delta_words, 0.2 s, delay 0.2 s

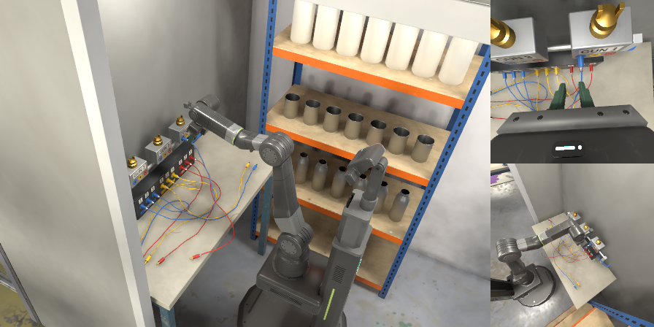R -182 1198 1532, -34 92 18, 48 0 88, 24. Base. Camera 2256, 3 66 75, 100 -4 0

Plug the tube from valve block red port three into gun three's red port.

R right 19 down 15 near 96 ccw 2 B500500500
